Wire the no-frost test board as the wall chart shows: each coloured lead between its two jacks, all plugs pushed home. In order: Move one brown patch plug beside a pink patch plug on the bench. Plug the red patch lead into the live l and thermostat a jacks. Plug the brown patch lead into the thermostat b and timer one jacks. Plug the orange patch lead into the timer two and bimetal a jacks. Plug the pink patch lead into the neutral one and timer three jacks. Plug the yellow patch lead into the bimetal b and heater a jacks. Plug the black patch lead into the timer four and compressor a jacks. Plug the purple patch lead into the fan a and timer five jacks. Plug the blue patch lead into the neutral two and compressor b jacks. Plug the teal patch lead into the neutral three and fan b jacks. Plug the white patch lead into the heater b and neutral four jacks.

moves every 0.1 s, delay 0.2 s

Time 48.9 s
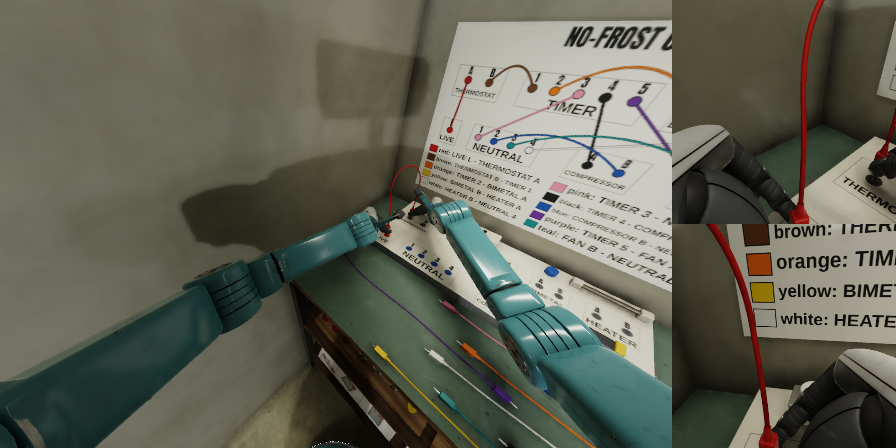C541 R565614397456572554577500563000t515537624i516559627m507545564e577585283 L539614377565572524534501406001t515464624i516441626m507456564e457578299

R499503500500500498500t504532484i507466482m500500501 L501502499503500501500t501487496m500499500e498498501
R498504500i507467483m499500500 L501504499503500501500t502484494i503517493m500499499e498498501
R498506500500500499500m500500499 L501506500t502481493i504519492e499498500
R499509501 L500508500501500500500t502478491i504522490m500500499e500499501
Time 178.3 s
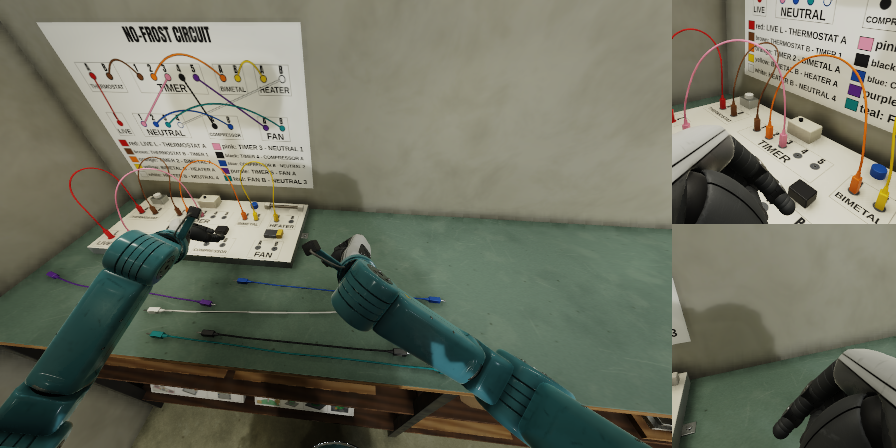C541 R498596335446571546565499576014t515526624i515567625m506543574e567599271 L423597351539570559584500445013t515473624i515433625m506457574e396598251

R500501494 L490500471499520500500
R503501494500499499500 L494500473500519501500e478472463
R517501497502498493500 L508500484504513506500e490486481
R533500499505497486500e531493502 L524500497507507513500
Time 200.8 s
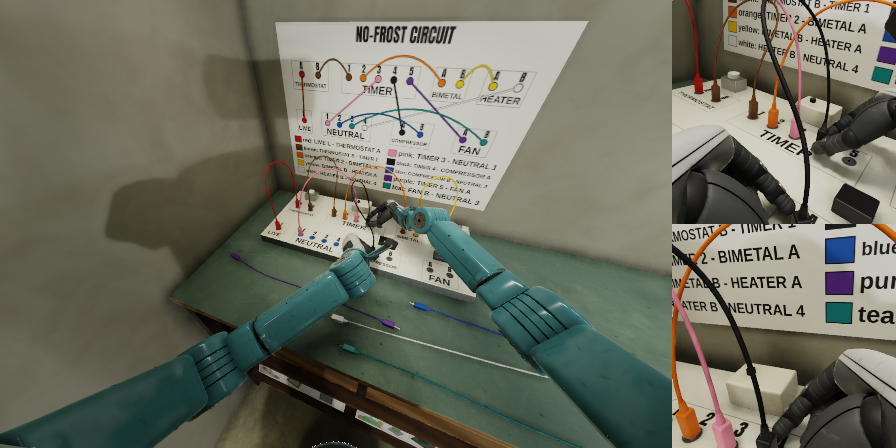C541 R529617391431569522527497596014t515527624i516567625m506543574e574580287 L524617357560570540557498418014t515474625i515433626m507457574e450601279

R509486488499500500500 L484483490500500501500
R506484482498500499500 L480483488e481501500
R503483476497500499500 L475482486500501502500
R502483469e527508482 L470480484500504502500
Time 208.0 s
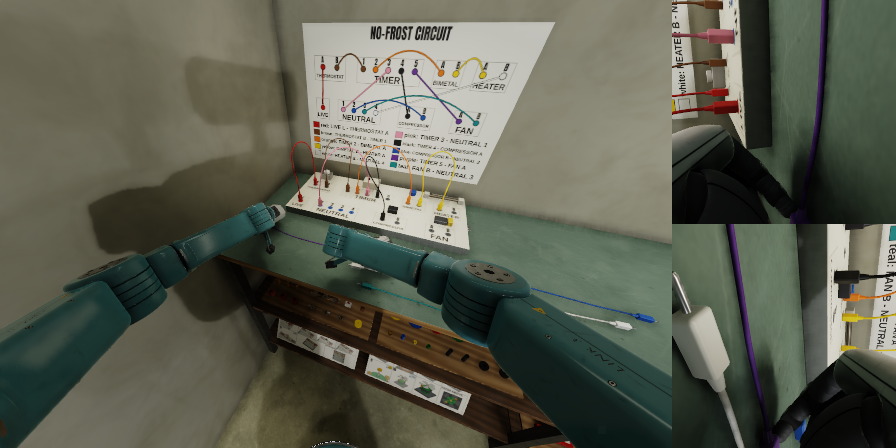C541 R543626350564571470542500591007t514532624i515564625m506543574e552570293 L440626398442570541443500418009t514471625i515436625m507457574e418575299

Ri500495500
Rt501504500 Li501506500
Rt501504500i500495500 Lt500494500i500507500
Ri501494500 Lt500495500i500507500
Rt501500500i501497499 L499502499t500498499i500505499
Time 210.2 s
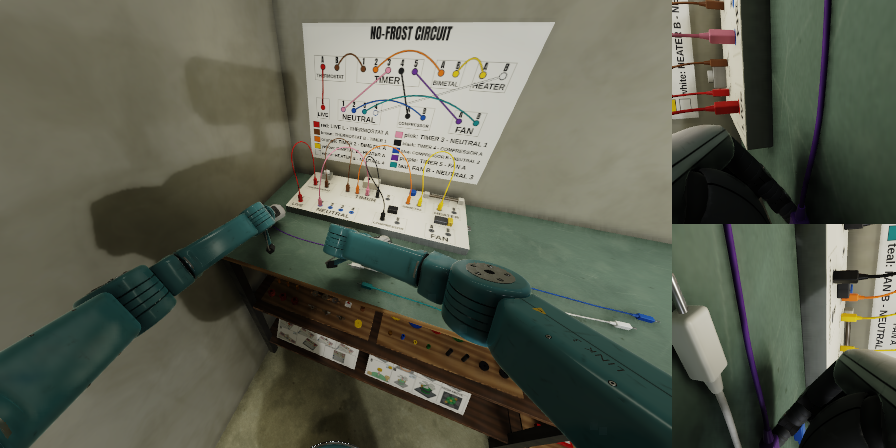C541 R543626350564571471542499591000t515537623i516559625m507544564e552570293 L440626398442571541443501418000t515463624i516442626m507456563e421580296

Le517515492
Le518514493
Le520512493
Le521511493
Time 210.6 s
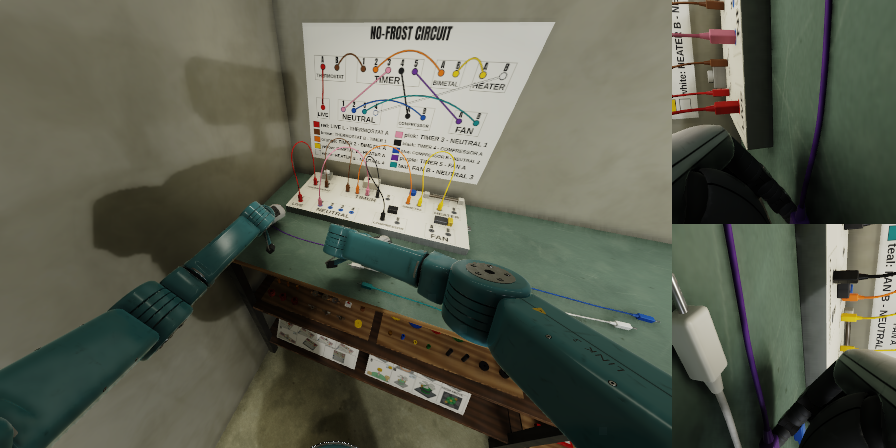C541 R543626350564571471542499591000t515537623i516559625m507545563e552570293 L440626398442571541443501418000t515463624i516442626m507455563e426587293

L499501500e519508495
hold
hold
hold
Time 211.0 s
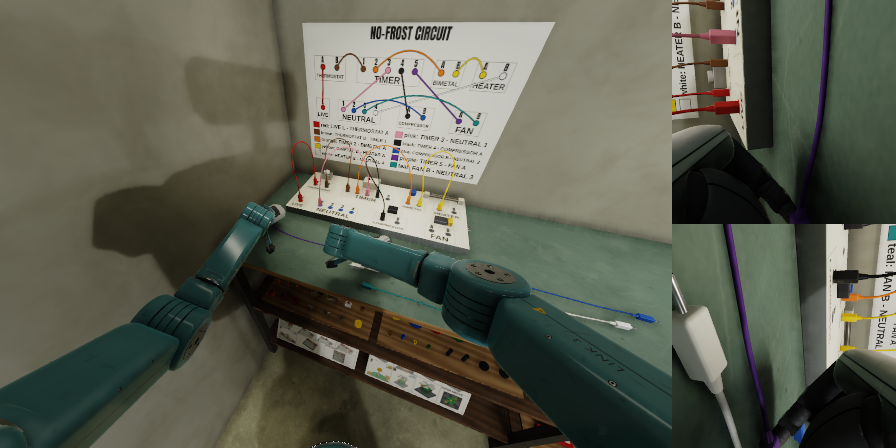C541 R543626350564571471542499591000t515537623i516559625m507545563e552570293 L440626398442571541443501418000t515463624i516442626m507455563e434591291

R497489497503500507500 L498488497495499494500e489494504
R495475495506500515500 L496475493491498487500e483489507
R494467493508500519500 L495467490489497483500e483488508
R492469490508500519500 L494469486489497483500e488490506
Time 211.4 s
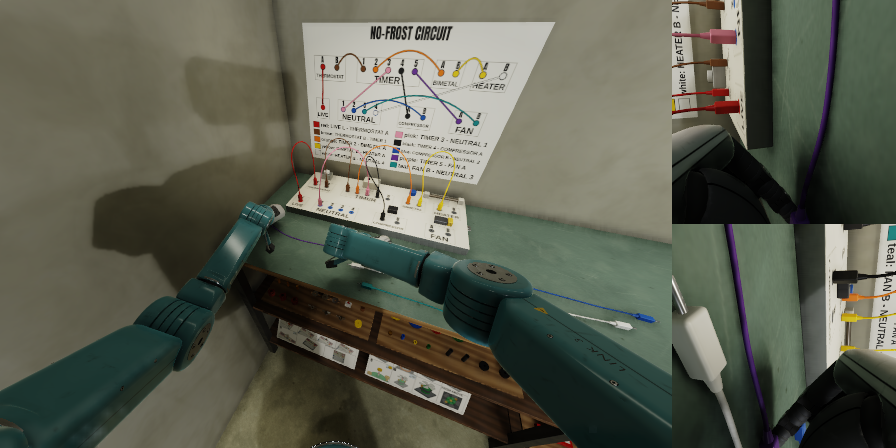C541 R542625349562573471542500591000t515537623i516558625m507545563e554570293 L440625397444573539443500418000t515463624i516442626m507455563e434591291

R490472489508499518500 L492472482489495483500
R488474488508499517500e527496498 L490474479490493483500
R485478485508499517500e523494498 L489477476490492483500
R483480485507499517500e519497497 L488480474491491483500
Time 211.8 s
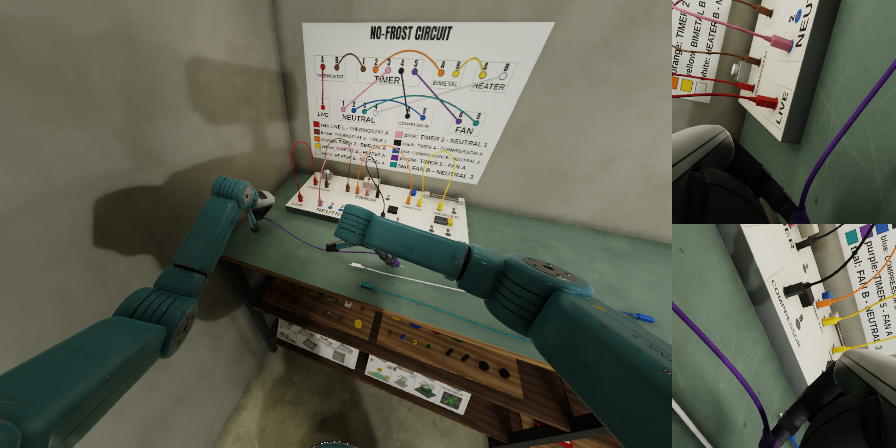C541 R538613346540590482541500591000t515537623i516558625m507545563e570569293 L438614391462589524447501415000t515463624i516442626m507455563e428587293

R482483485506498517500 L488482471492490483500t503485495
R481486485506498516500 L489486469492490484500
R480487485506498515500 L490487469493489484500
R479489486506498515500t502510497i502489496 L491489469493488484500
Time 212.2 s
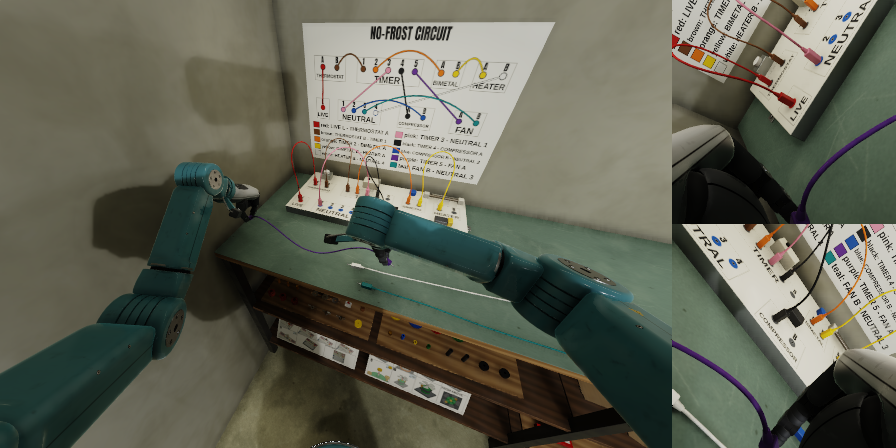C541 R530605341517598493539500592000t515537623i516558625m507545563e579568292 L434605380483598509458501409000t515463624i516442626m507455563e424588291

R478491487505497515500t502505499i501493498 L492490469494487484500
R477492488505497515500t501504499i500495498 L493491469495487485500
R477493489505497514500m500500501 L495493469496486485500
R478494490505497514500 L496495469497486485500
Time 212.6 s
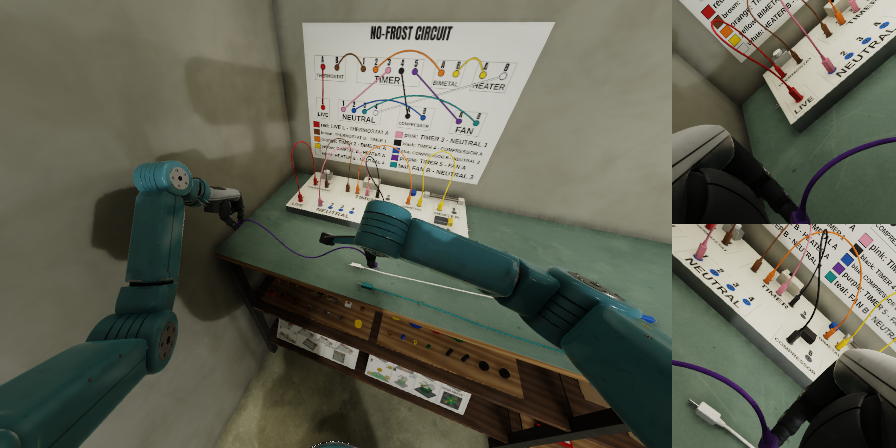C541 R521600335496600502535500594000t515536624i516558625m507545563e581572290 L431601367505600500474501403000t515464624i516442626m507455563e421593286

R478496491505497514500i501495499e501509494 L498496470498486485500
R478497493505497514500 L499496472499485485500
R478498494504497513500 L501497474500484486500e505516477
R478498495504497513500 L503499475500485487500e497515473
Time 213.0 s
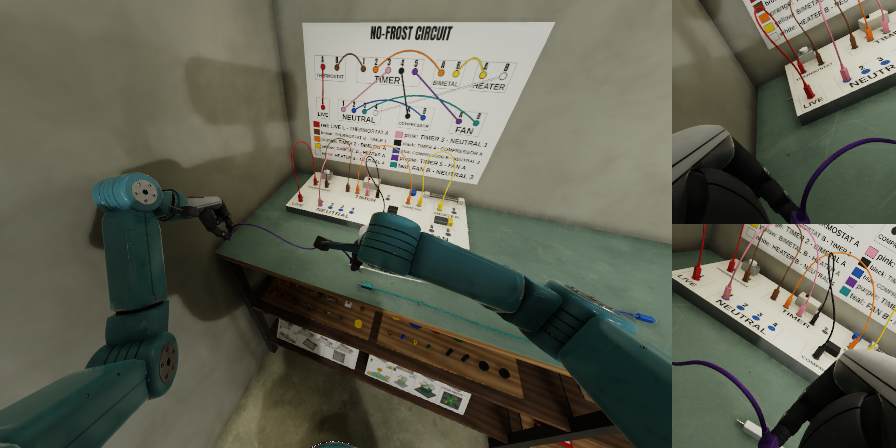C541 R510598331475597509532500595001t515536624i516559625m507545564e582576287 L430598354526597499494501400000t515464624i516442626m507455563e423599278

R478499496503497513500 L505499476501485487500t503487495i502513495e497515471
R478499497503496513500e495516490 L506499478502484487500t502491497i501509497e500514470
R479500498503496512500 L509500480502484487500t502493498i501507498e500513467
R479500499504497512500 L511500481503484488500i500507498m500500501e499511465
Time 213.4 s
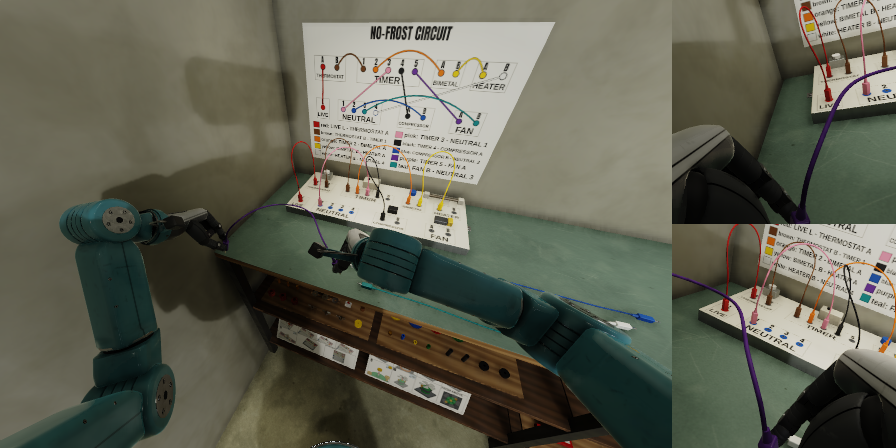C541 R501597329458590512528500596001t515536624i516559625m507545564e581581284 L432597344543590508516501401000t516463624i516442626m507455563e424606267

R480501501503497512500 L513501483504484489500e500510464
R481501502503496512500 L515501485505484489500t501492498e501509464
R481501503503496512500 L516502487505484489500e503507464
R482501503502497511500 L515501489505485490500e505505467
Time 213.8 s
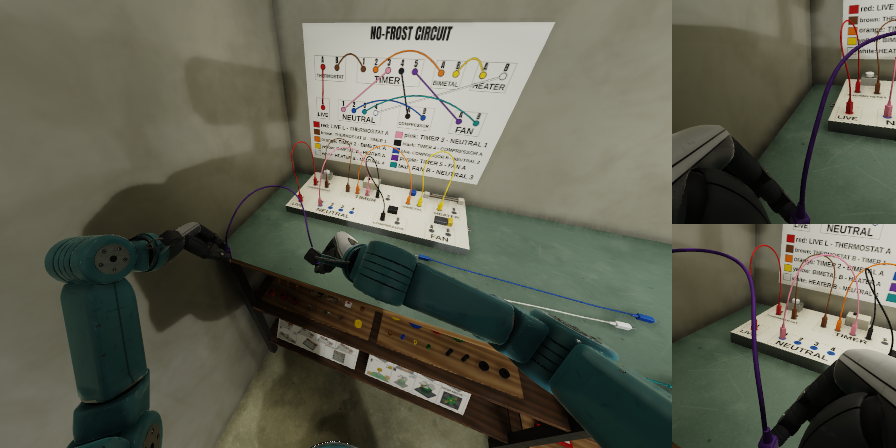C541 R491596329442580513523500597001t515536624i516559625m507545564e579586281 L437596337554581524539501408000t517464624i516441626m507455564e424611253

R488501502501498507500 L510501493503490493500e504502479
hold
hold
L500500500
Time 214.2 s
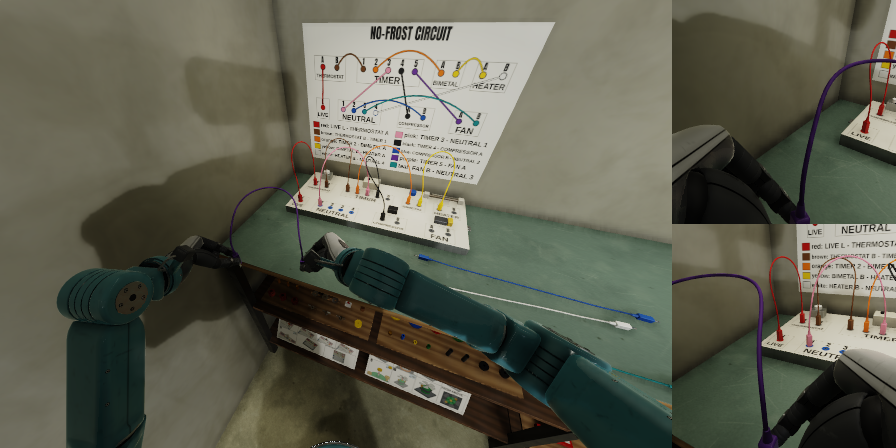C541 R484596330431571513518500598001t515536624i516559625m507545564e578590278 L443596333558571540557500418000t517464625i516441626m507455564e425613241

hold
Lt499493498i501509498
B502497498
B507489493
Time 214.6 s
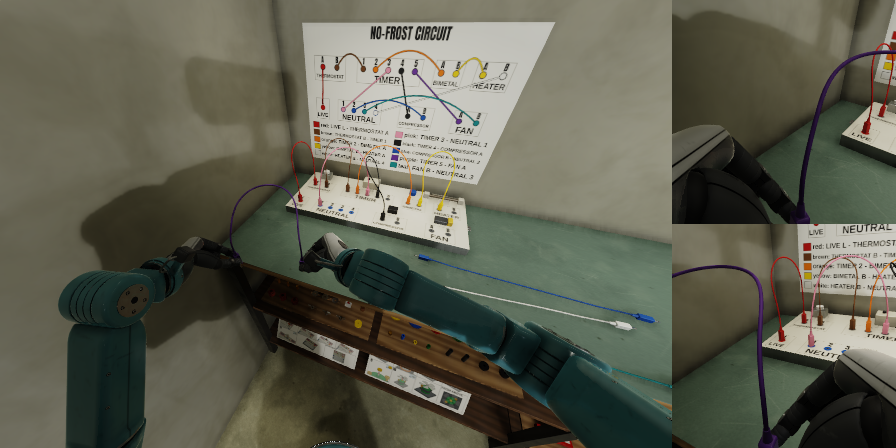C541 R484596330430571513518500598001t515536624i516559625m507545564e578590278 L443596333558571540557499418000t517464625i516441626m507455564e425613240

B512478487
B518467480
B522458475
B526451471
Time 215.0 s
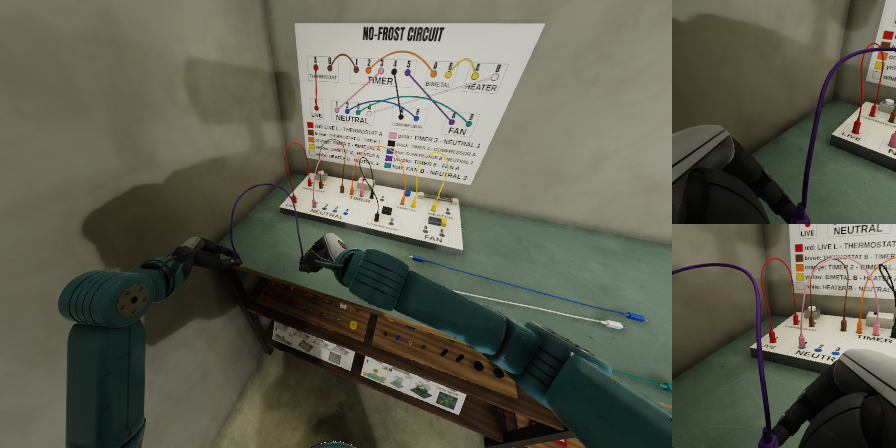C541 R484596330431571513518500598001t515536624i516559625m507545564e578590278 L443597333558571540557499418000t515464625i516442627m507455564e426613240

B528446468
B529443466
B529443465
B529446467
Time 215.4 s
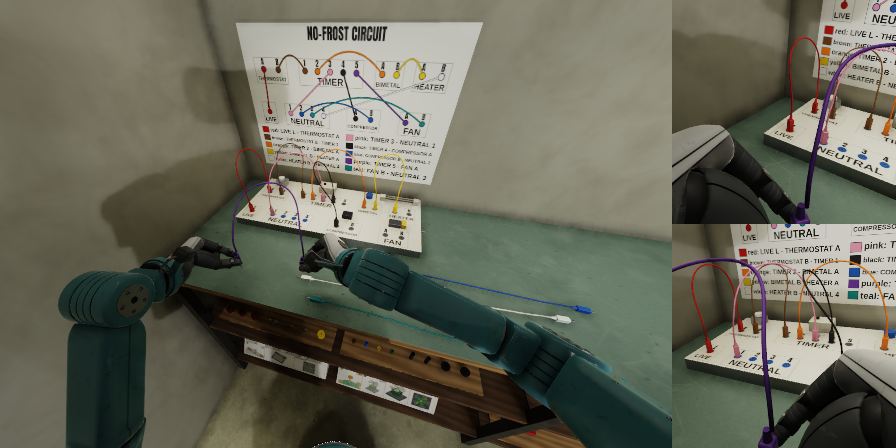C541 R484596330431571513518500598001t515536624i516559625m507545564e578590278 L443597333558571540557499418000t515464625i516442627m507455564e426613240

B527450470
B523456473
B518464478
R499499499 B514474484
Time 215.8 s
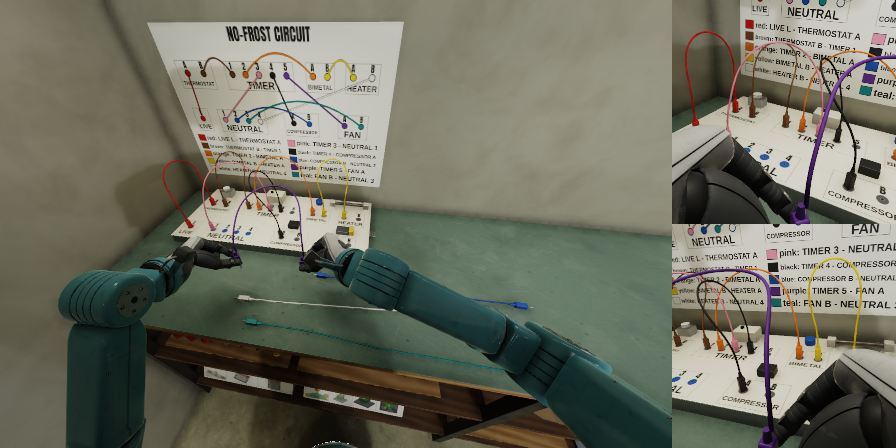C541 R484596330430571512518500598001t515536624i516559625m507545564e577590278 L443596333558571540557499418000t515464625i516442627m507455564e425613240

B509485490
hold
hold
hold
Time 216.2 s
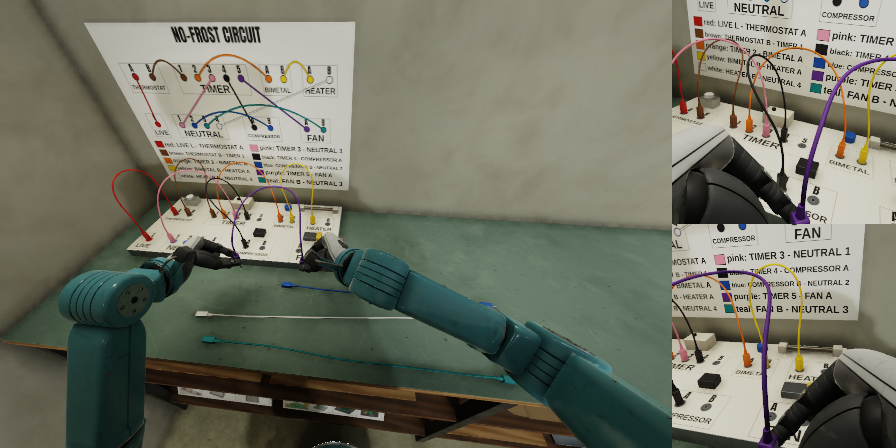C541 R483596330430571512518500598001t515536624i516559625m507545564e577590278 L442596333558571540557500418000t515464625i516442627m507455564e425613240

hold
hold
hold
hold
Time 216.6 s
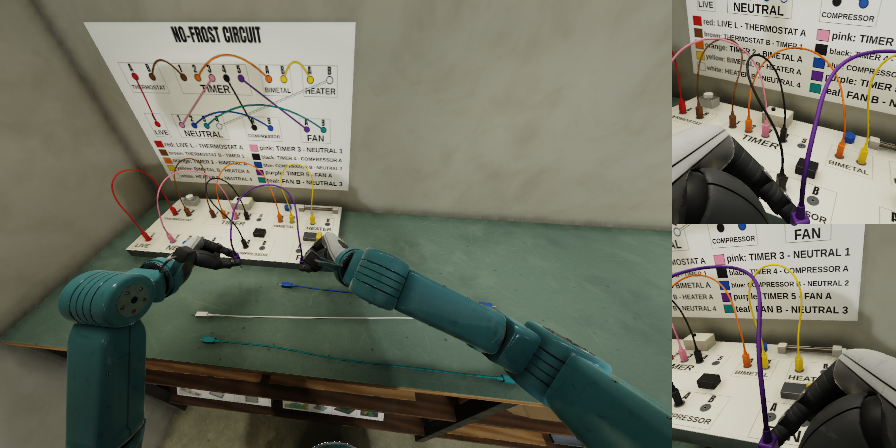C541 R484596330431571513518500598001t515536624i516559625m507545564e578590278 L443596333558571540557500418000t515464625i516442627m507455564e425613240

hold
hold
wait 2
R487500512 L491500518501493502500e490497511
R475500523501500499500 L484499536503486503500e493496523
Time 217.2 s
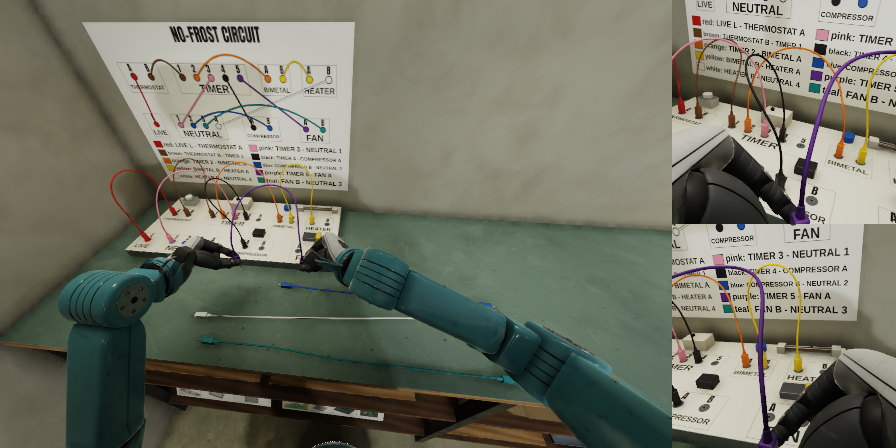C541 R484596330431571513518500598001t515536624i516559625m507545564e578590278 L443596333558571540557499418000t515464625i516442627m507455564e425613240

R472501528 L483500544503482504500e502496530
R479503525t501507498i501493498 L489500542503481503500t501491497i502510496e505496531
R489506521t500509497i501491497 L497499539502481502500t500490497i502512496e508495533
R496508518t500510497i501490497m500500499 L503499538501481501500t500488496i502513495m500500499e508492535
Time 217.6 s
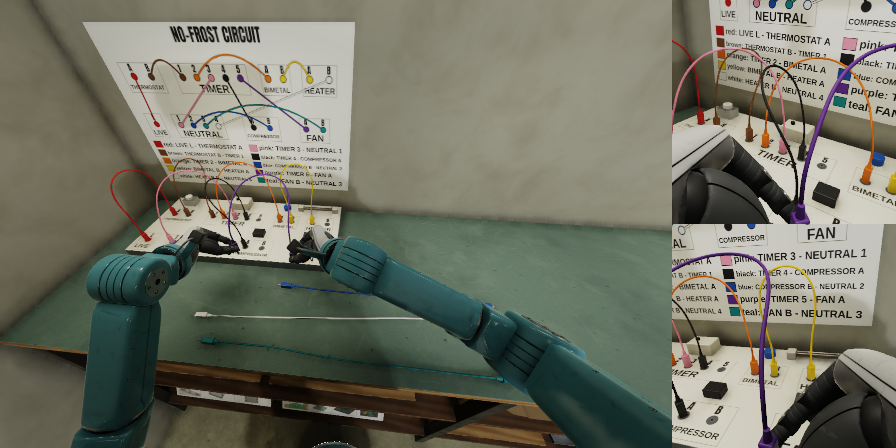C541 R476597337431572513518499598001t515536624i516559625m507545564e570587282 L438597344549572550569504428000t515464625i516442627m507455564e424612248

R500510517t500509497i501491497 L506499537500481500500t501486496i502514495e507489537
R502511516t501505499i501494499 L506500536500481500500t502485495i503515494e510487537
R502511515 L504502535501481500500t502484495i503516494e511486536
R502510515i501494498m500500501 L503505535501481500500e508483535
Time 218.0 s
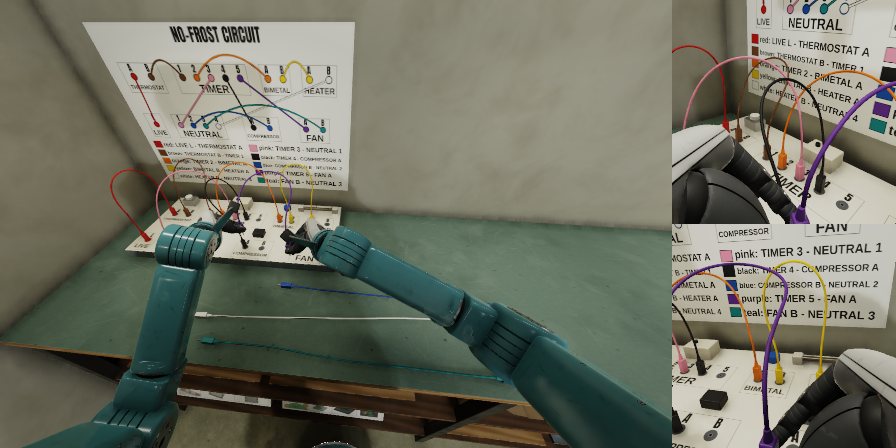C541 R473600345431571513518499598000t515536624i516559625m507545563e566586284 L437596361532572562586506449000t514464625i516442626m507455563e427609263

R502510515t501506498 L502509533500481500500t502485495i502515494e505481534
R501510515 L500513532500482500500e506478533
R501510514 L499517530500483500500e507478530
R501509513 L499518528500484500500e507477529
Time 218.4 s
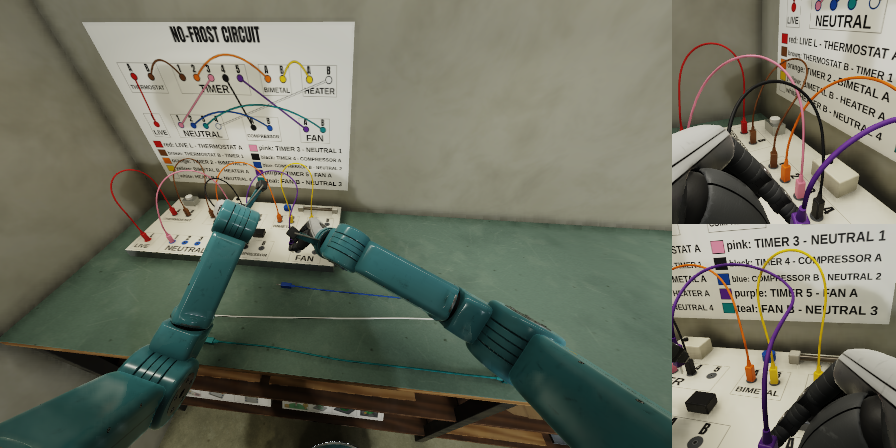C541 R474604352431571513518499598001t515536624i516559626m507545564e565585285 L438598376514571569596506474000t514464625i516443626m507455563e430602277

R501509512 L497517524500488500500e506479524
R502508511 L495516521500493500500e506484517
R501506509 L495515518500497500500
R501505508 L496513516500499500500
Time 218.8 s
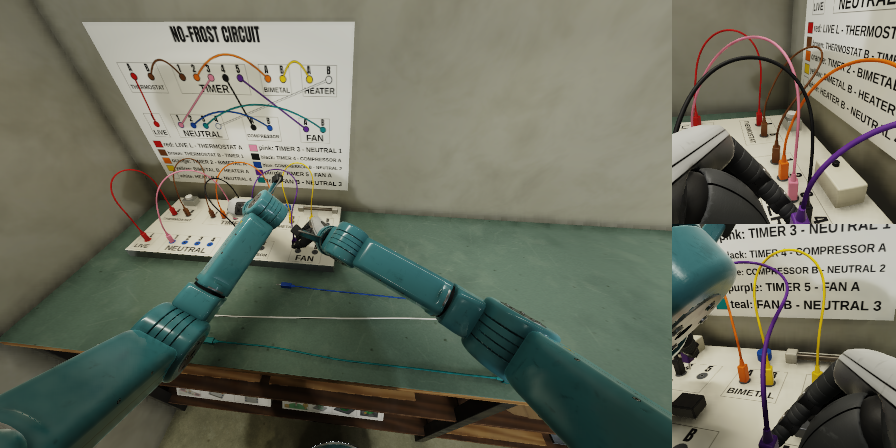C541 R474607357431571513518499598001t515536624i516559625m507545564e563584285 L437605386499571570600506495000t514464625i516443626m507455563e433592289

R500503505 L498507510
hold
R500500500 L499500500t502487496i502513496
Lt502491497i501508497
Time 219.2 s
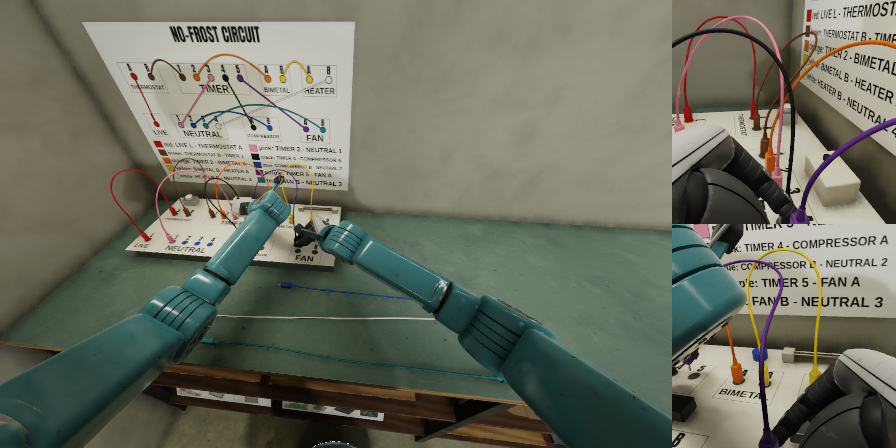C541 R475610361431571513518499598001t515536624i516559625m507545564e562584286 L434610394496571570600507499000t514464625i516443626m507455563e436588293

Lt502492498i501507498
Lm500500501
hold
hold
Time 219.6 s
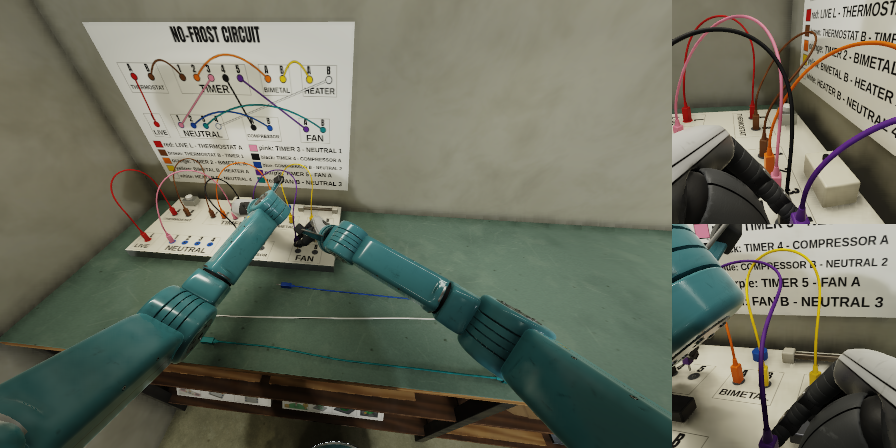C541 R475610361431571513518499598001t515536624i516559625m507545564e561584286 L434611394496571570600506499000t515464625i516442626m507455563e436589293

L500499500
hold
hold
hold
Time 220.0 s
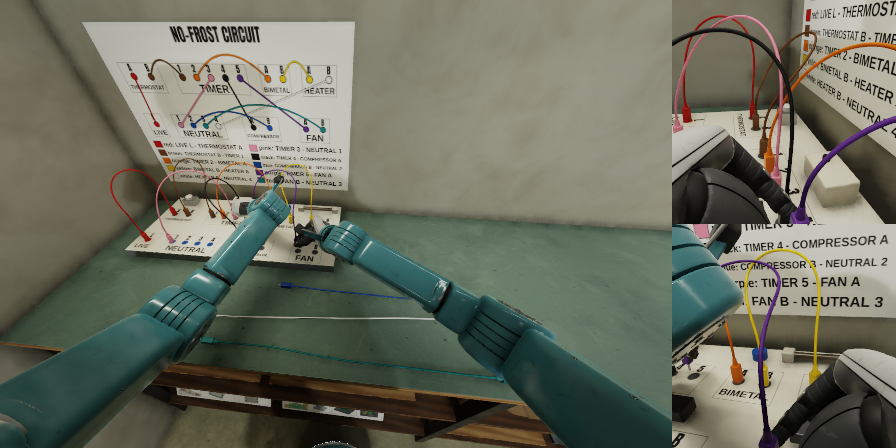C541 R475610361431571513518499598001t515536624i516559625m507545564e562584286 L434610394496571570600507499000t515464625i516441626m507455564e435589293

R499502500 L501503500
R499505500 L502505501
R499507500 L502507501
R500507500 L501506500
R500507500 L500507499500500498500
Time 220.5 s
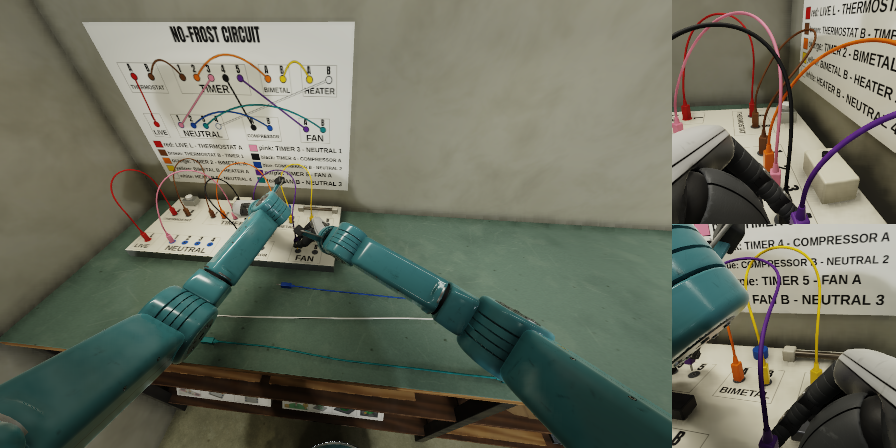C541 R474612361431571513518499598001t515536624i516559625m507545564e561584286 L435612394496571570600506499000t515464625i516441626m507455564e436589293

R500507500501500500500 L499507499501500497500
L499504500
Rt500506498
Rt500508498i501492498 Lt501491497i502510497
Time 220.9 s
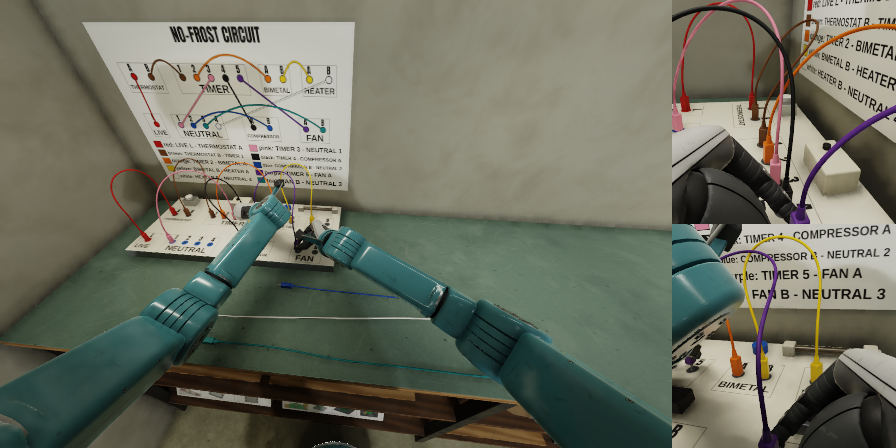C541 R474614361431571514518498598001t515536624i516559625m507545564e561585285 L435614394498571571600504499000t515464625i516441626m507455564e436589293

Rt500509497i501491497m500500499 Lt501490496i502511496
Rt500511497i501489497 Lt501488496i502513496m500500499
Rt500512496i502488496 Lt501487495i502514495
Rt501514495i503486495 Lt502484495i502515495
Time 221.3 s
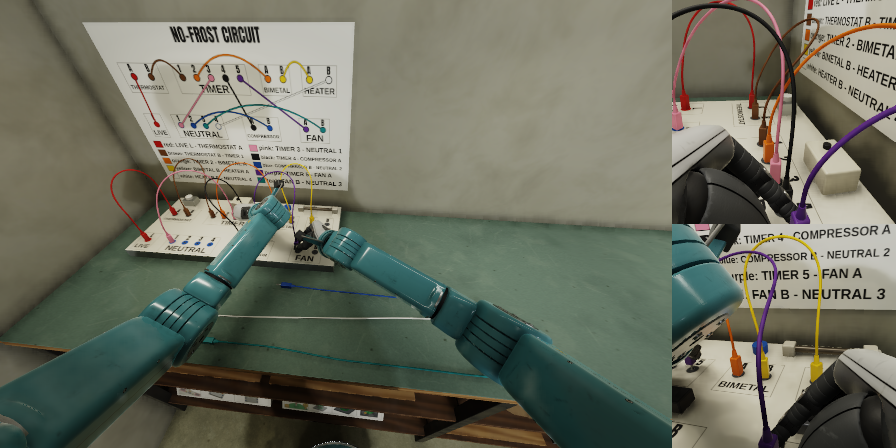C541 R474614361431571514518498598000t515537624i516559625m507545563e561585285 L435614394498571571600504499000t515464624i516442626m507455564e436590292

Rt502522490i504477490m500500501 L500502500500500499500t503475490i504524489m499500500
R500503500t503529486i505471485 Lt504468485i506531484
R500504500i504470485m499500500 L499504500500500498500i506532483
R501505501m500500499 L499505501
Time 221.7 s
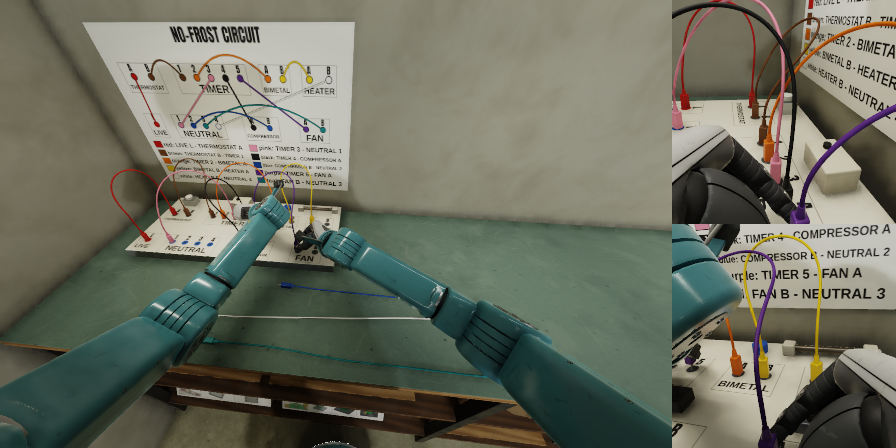C541 R474614361431571514518498598000t515538623i519559626m507545563e561585285 L435614394498571571600503499000t515463624i517442626m506455563e436590292

R501507501t504528487 L499507501500500499500
R501509501t505528487 L500509500
R500510501 L500511500
R500512500 L500511500
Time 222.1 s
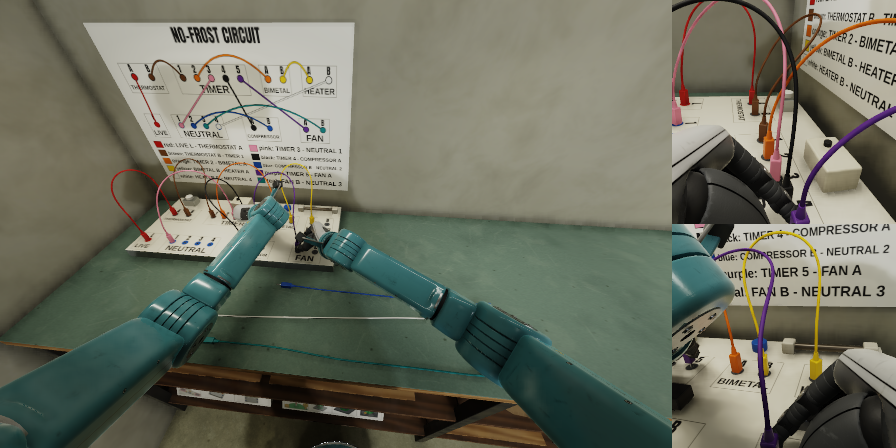C541 R474615361431571514518498598000t514539623i517559626m507545563e560586285 L434615394499570571600502499000t515463624i516442626m506455563e436590292

R500515500 L500514501
R500518501 L500517501
R500517501 L500517501
Rt503528487i505469484 L500513501
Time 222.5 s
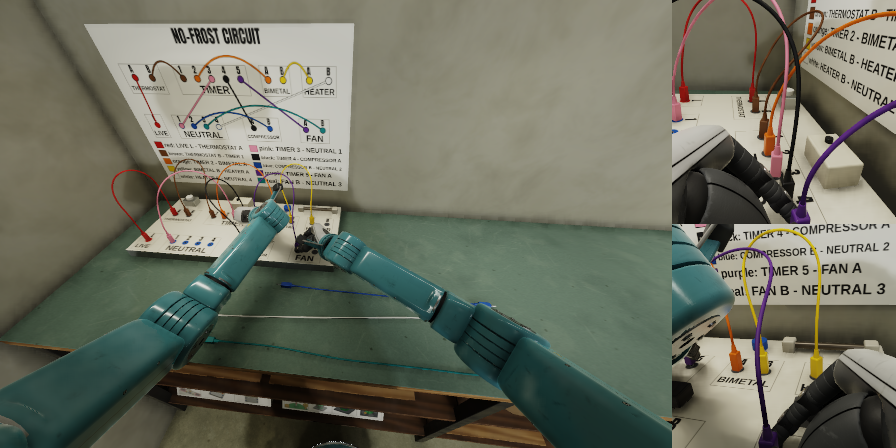C541 R474617361431570514518497598000t516539623i517559626m507545563e560586285 L434617395499569572600502499000t516462624i517442626m506455563e436590292

L500513501498500499500
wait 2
R500507500499500499500 L500506500499500500500
R500501500500500500500t502521491i504476489 L500501500500500500500t501476490i504525489
R500501500t501507497i501491497 L500500500t500492497i501509497
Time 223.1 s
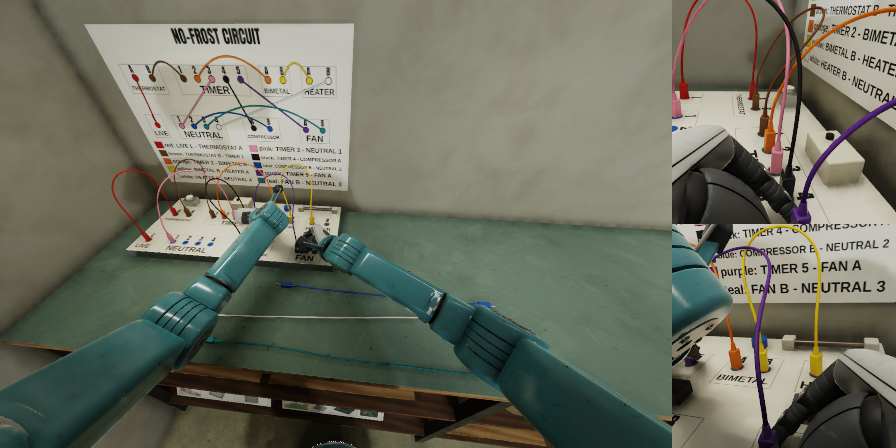C541 R474617362430570515518497598000t516539623i517558626m507545563e560587284 L434618395499569572600502499000t517462624i517442626m506455563e436591292

Rt501500500i501500500 Lt501500500i500499500
Rt501499500i501501500 Lt501501500
Rt500499500i500502500 Lt500502500i500499500
R500501500t500498500i500502500 Lt500502500i500499500
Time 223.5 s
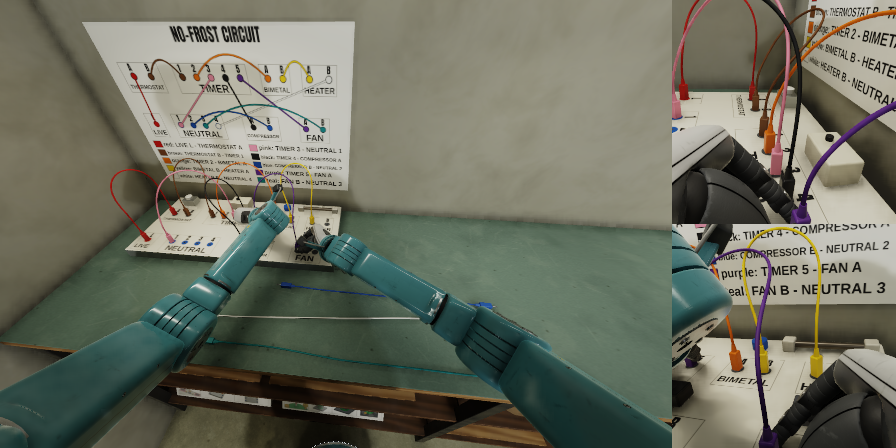C541 R474617361430570515517497598000t516537623i516560626m507545563e561587283 L435617394500569572600502499000t517463624i516441626m506455563e436591291

Rt500494500i500505500m500500502 Lt500505499i500495499m500500502
Rt499491500i499506499 Lt499509500i499491499m500501505
Rt499492501i499504500m500498507 Lt499507500i499494499m500501504
Ri499502500m500498508 Li499497500m500501507
